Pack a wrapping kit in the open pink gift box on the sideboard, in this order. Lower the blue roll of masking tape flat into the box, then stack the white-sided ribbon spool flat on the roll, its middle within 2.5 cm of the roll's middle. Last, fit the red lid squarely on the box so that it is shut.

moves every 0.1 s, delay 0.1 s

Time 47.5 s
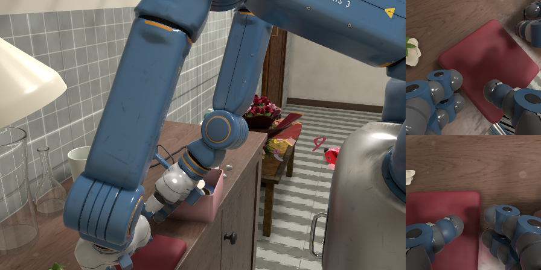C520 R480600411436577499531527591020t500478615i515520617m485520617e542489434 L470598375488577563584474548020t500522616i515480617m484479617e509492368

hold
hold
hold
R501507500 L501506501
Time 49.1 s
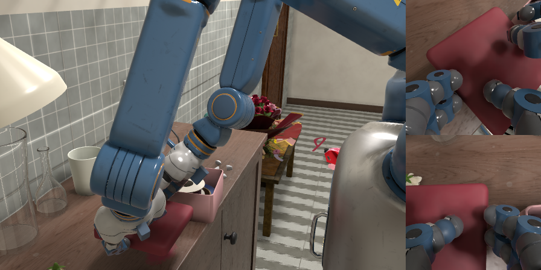C520 R484587418435576500528523593021t500478615i515520617m485524618e548477439 L477588389485575564583475549022t500522616i515480617m483476619e516479374

R520483539503497502500m499493498 L523486542504498502500e516481512
R520484539503497502500m499493498 L524486542504498501500m503507497e516483513
R520484539503497502500 L524486542504498501500m503507497e516484514
R520486539503497502500m499492497 L524488543504497502500m503507497e516487515
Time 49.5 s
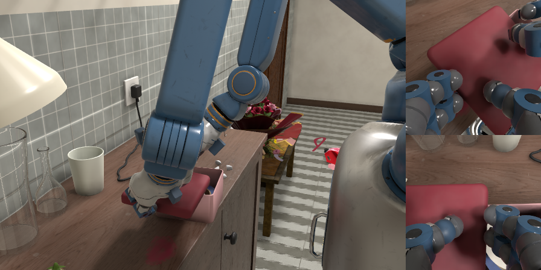C520 R493580436433574501523519595021t500478615i515520617m485523618e555469454 L487582406481572567582474551021t500522616i515480617m484478618e523471379

R520488538503497502500 L524491543504497502500m503508497e515491517
R518494534502497501500 L522496538504498501500e511497519
R514501528502498501500m499491496 L518502532504499501500
R509508517 L512508522
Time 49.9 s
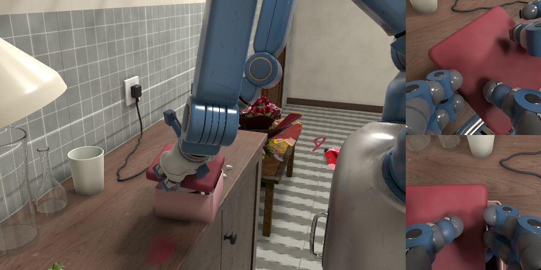C520 R500578452431573502519516597021t500478615i515520617m485523618e561466467 L496581421476568569580474554020t500522616i515480617m485479618e528469387

R505511507500499501500 L506511513m503507497
R502507501m500491496 L503507507
hold
hold
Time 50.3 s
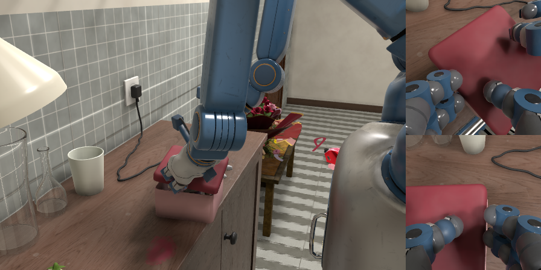C520 R502581454431572502519515597020t500478615i515520617m485522618e560469470 L497584424476568569580474554020t500522616i515480617m485479618e527472390

Rm499491496 Lm503508496
Rm499490496
R499501497 L501500503
R499503496499499499500 L501502502501500499500
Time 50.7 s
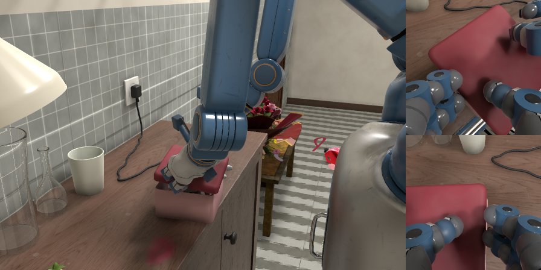C520 R502581454431572502519515597020t500478615i515520617m485521617e560469470 L497585424476568569580474554020t500522616i515480617m485479617e527472390

R498506495499499497500 L500505502501500498500
R498510496 L500508502
R499511497 L500510504
R498508500m498491496 L499507507
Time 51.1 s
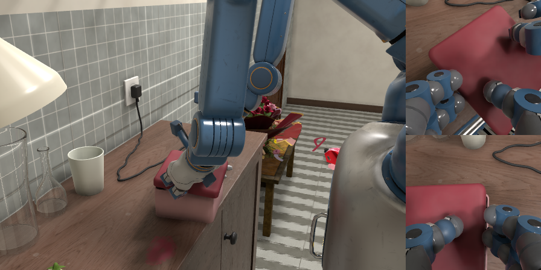C520 R501585454433574502519515597020t500478615i515520617m485521617e558471470 L497588423477569569579472554020t500522616i515480617m484479617e525475391

R497503503 L498502509m504507497
R497501503 L497499510500501500500
R496502503498500499500 L498499510499501499500
R497505502495500498500 L499501508498501498500
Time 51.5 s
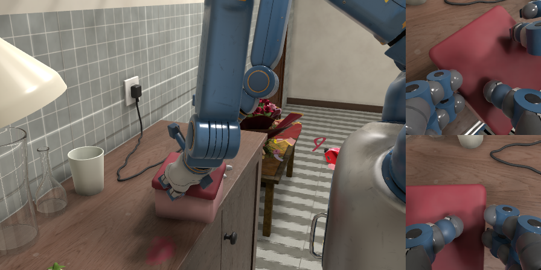C520 R500586457433574501519516597020t500478615i515520617m484520617e558473472 L496589426477570568579473555020t500522616i515480617m485479617e525476393

R497507500493499497500 L499502507496501497500m504508497
R498509500493499496500 L499502507495500496500
R498509500494500496500m500491497 L499501507495500496500
R499508499495500497500 L500502506496501497500
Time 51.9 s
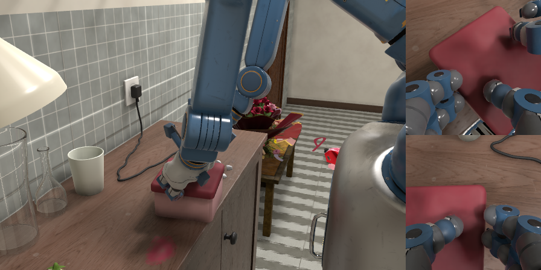C520 R499590458438578494520523595020t500478615i515520617m484520617e558476477 L495591427481576562577473557020t500522616i515480617m485479618e527475394

R499506498496499499500 L500503505498501498500
R500506497 L500504504
R500505496498500500500m500492496 L501504504
R500503496 L502503504m503507496
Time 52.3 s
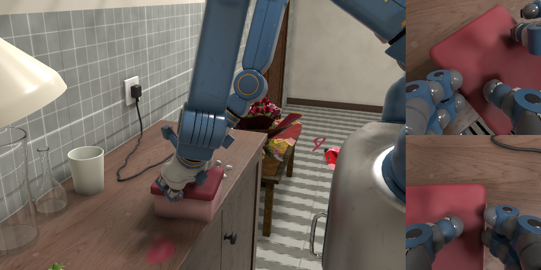C520 R499592459438578492520526595019t500478615i515520617m486520618e558479480 L494592427482578560577473558020t500522616i515480617m486480617e526476395

R499502495
hold
Rm497493497 Lm501506496
R500500496t500497500i500504500m496496497 L502500504t500503500i499496500m501503497
R500499500t500491500i500509500m496503498 L501499500t500510500i499489500m500496498
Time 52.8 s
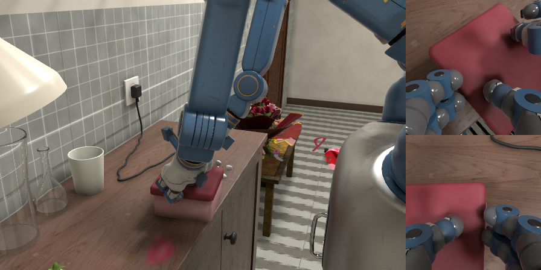C520 R499592459439578492520526594020t500477615i515520617m487520617e558479480 L494593427482578560577474558020t500522616i516480617m486479617e526476395

R501497505t500486500i500515500m496511498 L500496495t500516500i499481500m500489499
R502492508500500500500t500482500i500518500m497516499 L498491491t500518500i499476499m500481499
R504486509t500481500i500520500m500524501 L498486490t500519500i500476499m499477501
R506481510t500481500i500519500m502524502e515483502 L500481488t500518500i500482500m499477502
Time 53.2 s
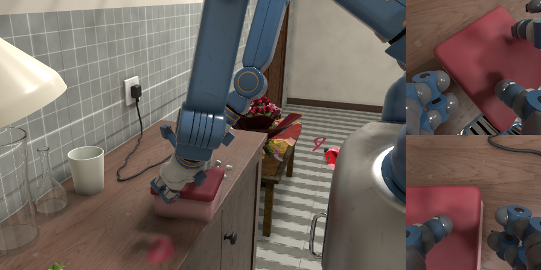C520 R499589461439578491520526595051t500461616i515536617m483532615e561476482 L494589424483578560577473557054t500540616i515460617m486466616e527473391

R509478510t500487500i500514500m502518502 L503477485
R518476509 L509476480t500507500i500495501m499490501
R527476509 L514477474t500503500
R532476510 L518477471
